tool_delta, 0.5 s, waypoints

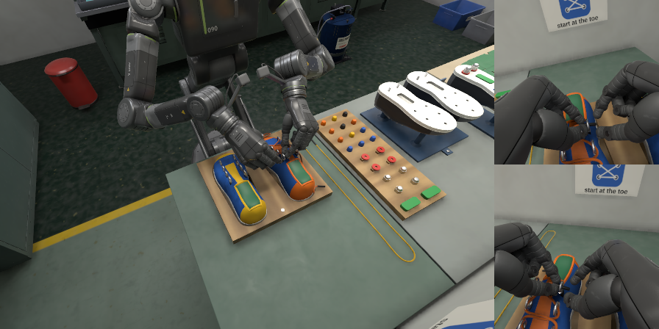R 54 495 400, 65 76 7, 33 -20 -92, 4, tips 15 33 125, 16 61 126, 6 43 74, -10 40 66, -22 39 60. L 86 493 413, -30 85 -43, -55 21 81, 0, tips 14 -38 125, 16 -54 126, 7 -44 67, -9 -41 60, -21 -41 54. Base. Camera 604, -3 80 61, 100 4 0

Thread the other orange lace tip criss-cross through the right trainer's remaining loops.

R502502511506502501500t500499499i500500500m500500500r500500499l500500500 L500500500t501495499i501505498m500500500r500501501l501501500
